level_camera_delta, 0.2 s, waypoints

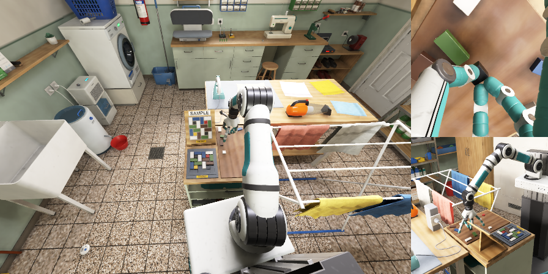R 178 818 716, 0 100 1, 98 0 -18, 11, tips 0 -14 146, 97 -32 141, 8 11 146, -6 11 146, -96 -31 141. Base. Camera 885, 0 78 63, 100 0 0

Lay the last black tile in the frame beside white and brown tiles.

R476500439499500500489t500511494i497501502m493491494r505491494l504501502 B501500500
